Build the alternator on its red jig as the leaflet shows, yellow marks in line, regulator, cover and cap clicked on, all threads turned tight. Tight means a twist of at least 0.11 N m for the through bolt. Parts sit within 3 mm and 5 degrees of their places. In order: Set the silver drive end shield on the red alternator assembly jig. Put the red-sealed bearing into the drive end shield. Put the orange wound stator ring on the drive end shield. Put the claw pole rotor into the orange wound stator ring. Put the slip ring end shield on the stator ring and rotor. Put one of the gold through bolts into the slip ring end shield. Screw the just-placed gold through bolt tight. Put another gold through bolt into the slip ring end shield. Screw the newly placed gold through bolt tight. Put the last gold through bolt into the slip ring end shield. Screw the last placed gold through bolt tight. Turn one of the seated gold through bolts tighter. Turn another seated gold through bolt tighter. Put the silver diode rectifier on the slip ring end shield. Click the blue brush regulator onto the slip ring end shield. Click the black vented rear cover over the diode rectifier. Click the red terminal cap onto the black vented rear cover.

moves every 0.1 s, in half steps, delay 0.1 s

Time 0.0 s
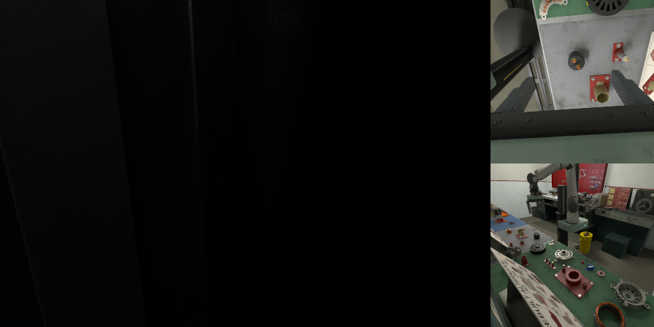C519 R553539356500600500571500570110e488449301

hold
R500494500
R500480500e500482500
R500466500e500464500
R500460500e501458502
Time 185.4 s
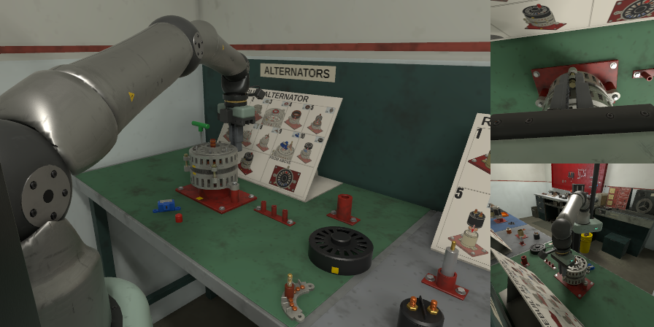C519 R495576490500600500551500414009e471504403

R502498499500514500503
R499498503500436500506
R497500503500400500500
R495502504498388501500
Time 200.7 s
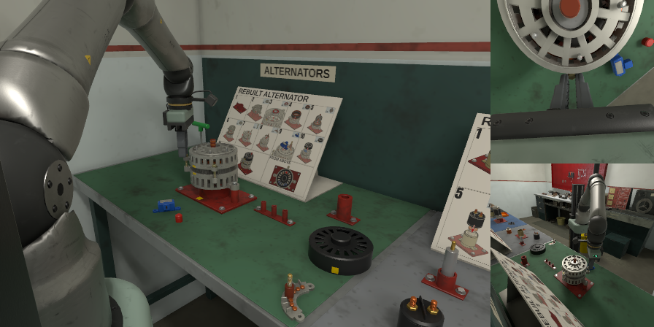C519 R458576478500600500484500401009e448482395

R502500506500590500500
R500500500500514500503
R499500496500436500506
R498500494500400500500
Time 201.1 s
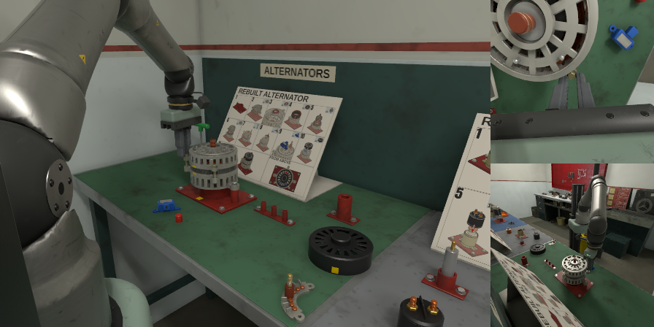C519 R458576479499600500452500412015e445483396

R498498494500390500500
R502500493500392500500
R502500493500410500485
R499500498500480500500
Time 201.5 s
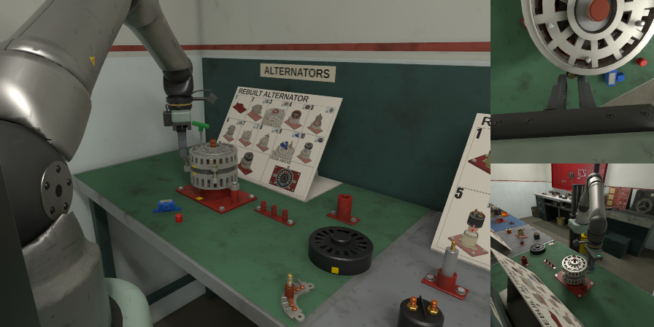C519 R458576477500600500531500405015e451481395

R499500503500552500500
R500500504500576500500
R500500504500568500500
R499498503500540500500
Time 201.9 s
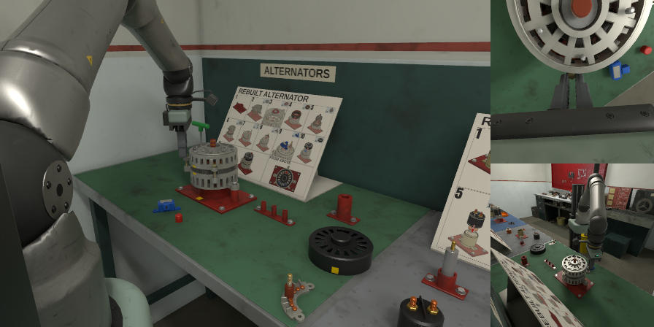C519 R458576478500600500499500400009e449482395

hold
R500498500500502500500
hold
R500498500500506500500
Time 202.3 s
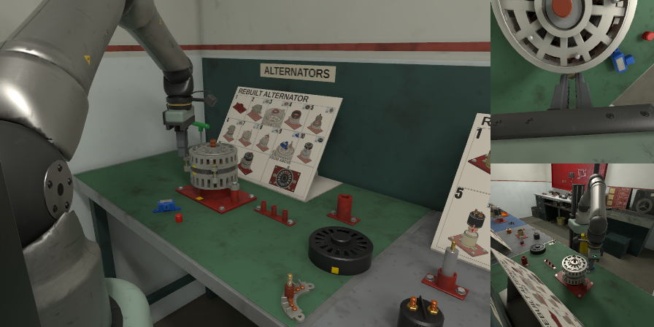C519 R458576478500600500488500401009e448482396

R501498502500530500500
R501498502500554500500
R501498504500564500500
R501498504500562500500
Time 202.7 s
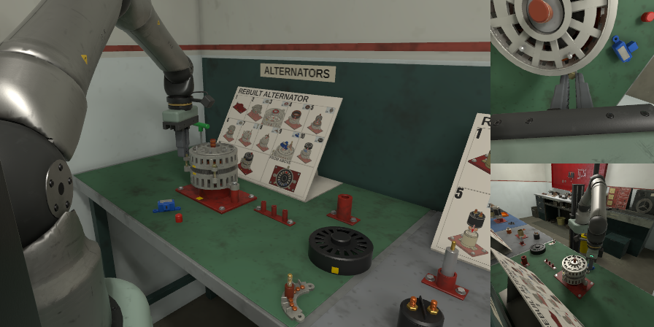C519 R458576479500600500460500408009e446483396

R501498502500540500500
hold
hold
hold
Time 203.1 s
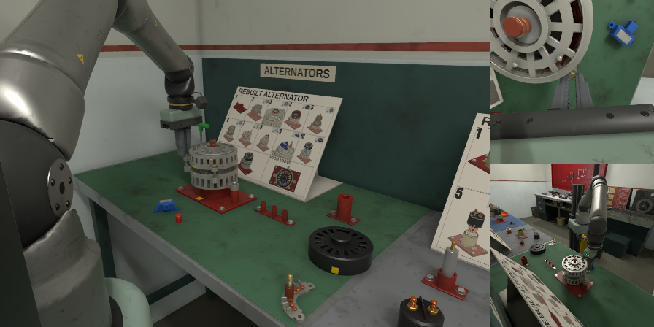C519 R459576479500600500440500420009e444484396

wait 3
R497498499
hold
hold
R497498497500468500510
R496498495500432500506
R497498493500406500500
R502500493500392500500e535488495
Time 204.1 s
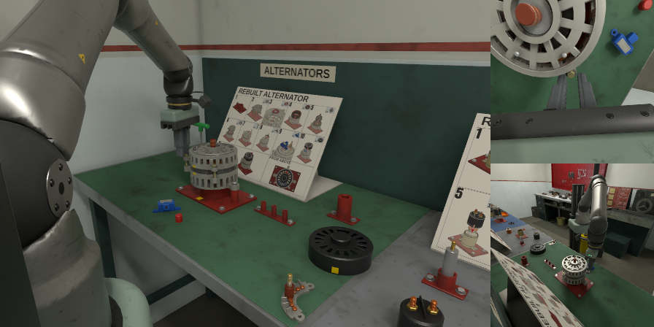C519 R458576478500600500471500404015e447482395

R502500493500392500500
R502500495500410500485
R499500498500482500500
R499500503500554500500
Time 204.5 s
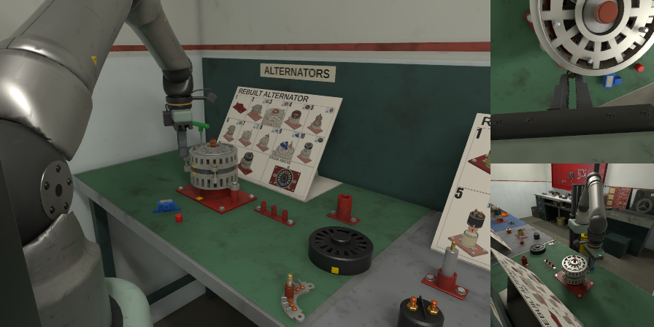C519 R458576477500600500538500407009e452480395

R498500505498576501500
R499500503498568501500
R499500503500540500500
R500500500
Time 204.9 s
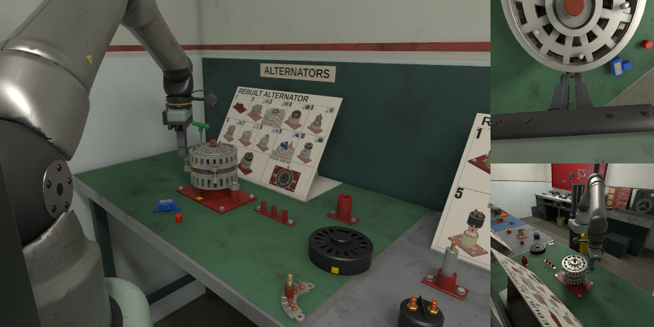C519 R458576478499600500493500400009e449482395

hold
hold
R500500500500530500500
R501500502500558500500
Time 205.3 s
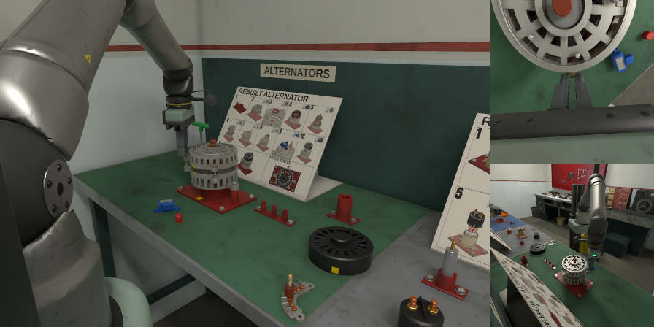C519 R458576478500600500488500401009e448482395

R501500502499568498500
R501500502499566498500
R500500500500540500500
R499500498500514500500
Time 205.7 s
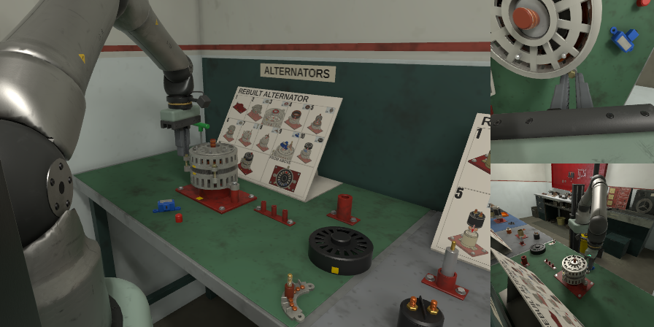C519 R458576479500600500445500416009e445483396

R499500498
hold
R500500500500500500500
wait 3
R500500500500500500510
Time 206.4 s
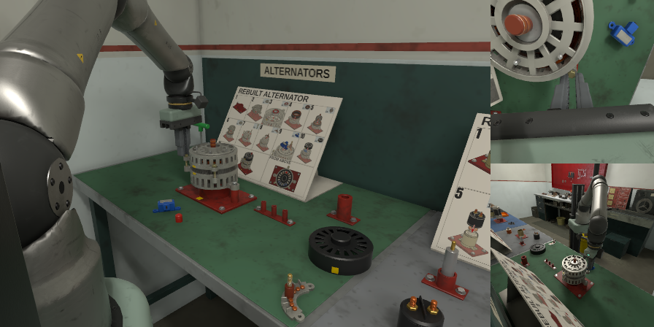C519 R458576479500600500441500419009e444483396

R500500500500500500506
hold
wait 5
R500500500500502500500
hold
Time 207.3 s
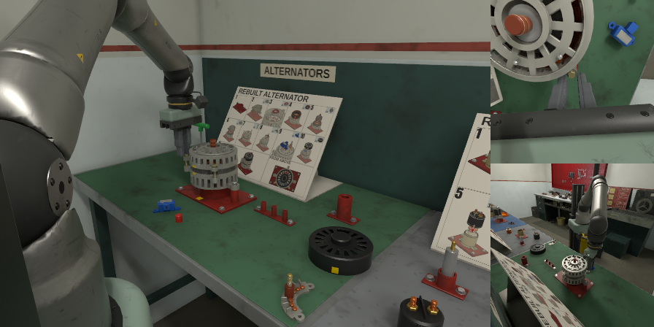C519 R458576479500600500441500419015e444484396

R500502500
hold
hold
R501474497
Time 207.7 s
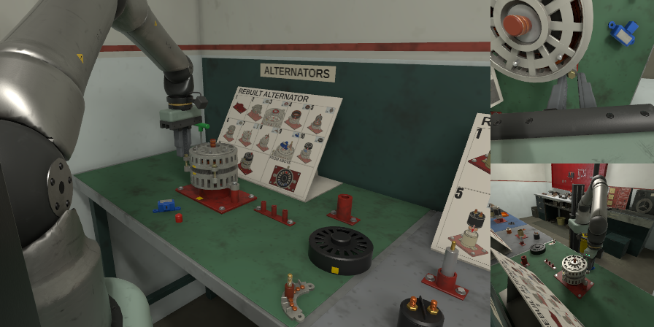C519 R458576479500600500440500420015e444484396

R503452497498494501505
R507448491500476500500
R515462484500456500500
R523476476500438500500
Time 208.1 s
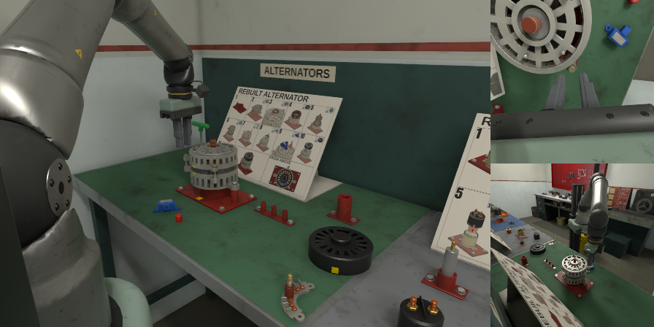C519 R459568478500600500447500415020e445480394

R528490472498426501500
R529498470498418501500
R530498467500412500500
R530498467500408500500
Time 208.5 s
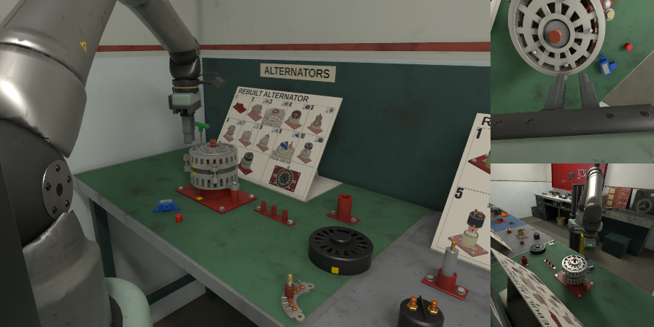C519 R466565471500600500508500400020e453471388

R530500467500408500500
R532502466500410500500
R532500466500410500500
R532502466498410501500
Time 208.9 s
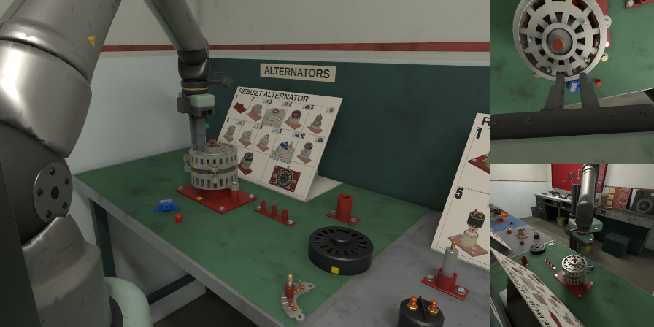C519 R472565465500600500564500423020e459467384

R530506467498410501500
R527510470500416500500
R524512474500428500500
R520522480500446500500
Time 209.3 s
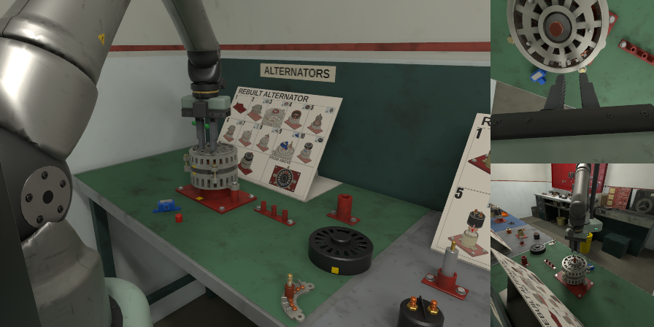C519 R479567457500600500599500488020e469463378

R514534486500464500500
R505538492500480500500
R501534497e512514510
R500520500
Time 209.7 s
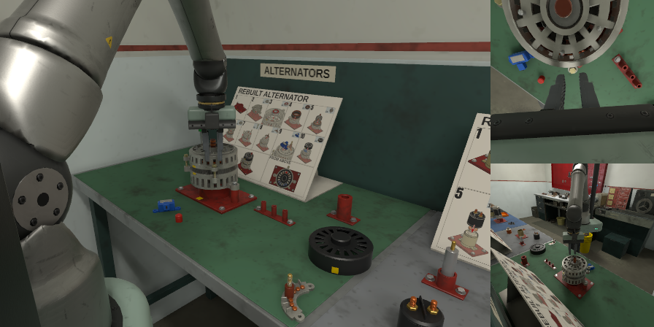C519 R482573454500600500599500512020e471465379

R500506500500500500500
hold
hold
R503504501500470500495
